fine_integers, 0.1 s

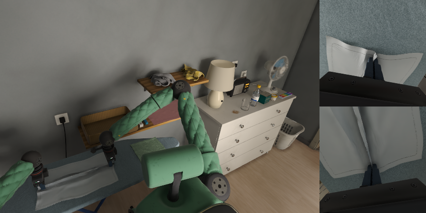R 585 92 -8, 0 0 -100, 100 -5 0, 2. L 602 462 -8, 0 0 -100, 100 -5 0, 2. Base. Camera -310 310 975, 72 -45 -53, -50 -86 4
58464,9181,-758,22718,21647,-26,186,60208,46166,-755,22747,21650,-62,192,0,0,0

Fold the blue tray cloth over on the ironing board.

58485,9157,-999,22712,21643,-39,0,60218,46133,-1031,22744,21675,-23,0,-1,-15,0
